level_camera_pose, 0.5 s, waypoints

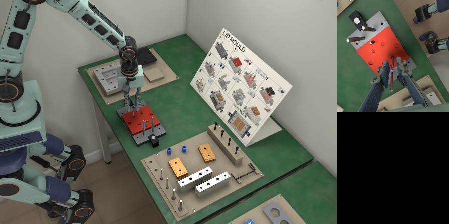R -131 972 939, 0 100 0, -99 0 -16, 20. Base. Camera 1059, 1 73 68, 100 -1 0
R467743485500600500401500484020 B500500500

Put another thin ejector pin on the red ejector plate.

R467738485500600500401500484020
